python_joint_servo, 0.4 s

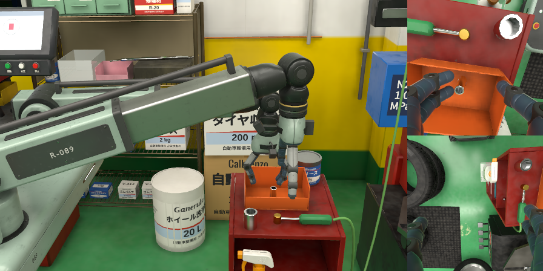R joints -16 103 239 0 -103 -74, 670 11 1059, 0 0 -100, 0 100 0, 126, tips 0 -75 146, 12 74 147, -12 74 147. L joints 9 90 169 0 -89 -4, 637 264 907, 0 0 -100, -100 -10 0, 57, tips 0 38 145, 12 -36 146, -12 -37 146. Torso joints 647. Camera 557 -906 1557, -8 91 -40, 100 7 -2
right.servo_j([-0.285, 1.798, 0.239, -0.001, -1.797, -1.286])
right.gripper.move(0.126)
right.move_thumb(0.000, -0.075, 0.146)
right.move_index(0.012, 0.074, 0.147)
right.move_middle(-0.012, 0.074, 0.147)
left.servo_j([0.161, 1.564, 0.169, 0.002, -1.557, -0.064])
left.gripper.move(0.057)
left.move_thumb(0.000, 0.038, 0.145)
left.move_index(0.012, -0.036, 0.146)
left.move_middle(-0.012, -0.037, 0.146)
torso.move(0.647)

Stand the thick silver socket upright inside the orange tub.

left.servo_j([0.026, 1.571, 0.117, 0.001, -1.567, -0.100])
left.gripper.move(0.058)
left.move_index(0.012, -0.037, 0.146)
